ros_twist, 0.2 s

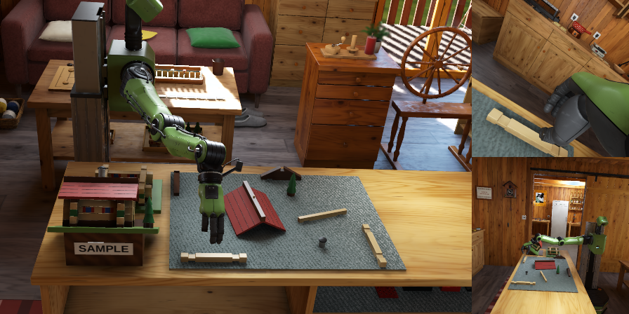R 321 -873 92, 2 -14 -99, -1 -99 14, 26, tips 15 27 124, 23 67 125, 7 68 125, -10 40 66. Base. Camera 193 -2123 1036, 11 87 -49, 99 -9 8

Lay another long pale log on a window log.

twist: {linear: {x: 0.001, y: -0.005, z: -0.082}, angular: {x: 0.00, y: 0.00, z: 0.00}}
gripper: {position: 0.026}
thumb: {thumb_x: 0.000, thumb_y: 0.000, thumb_z: 0.000}
index: {index_x: 0.000, index_y: 0.000, index_z: 0.000}
middle: {middle_x: 0.000, middle_y: 0.000, middle_z: 0.000}
ring: {ring_x: 0.000, ring_y: 0.000, ring_z: 0.000}
cmd_vel: {linear: {x: 0.000, y: 0.000}, angular: {z: 0.00}}
